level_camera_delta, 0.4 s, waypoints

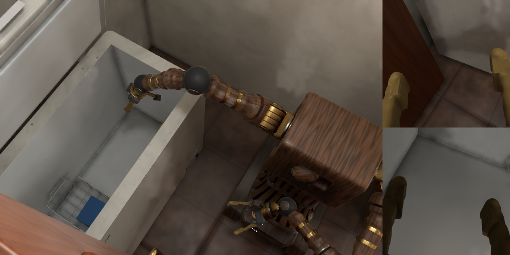R -262 1501 748, -32 94 15, -44 -1 -90, 92. L 159 1545 249, -90 42 -13, -14 0 99, 100. Camera 2186, -1 93 38, 100 1 0

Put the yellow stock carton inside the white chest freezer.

R495384489507497513505 L500500500
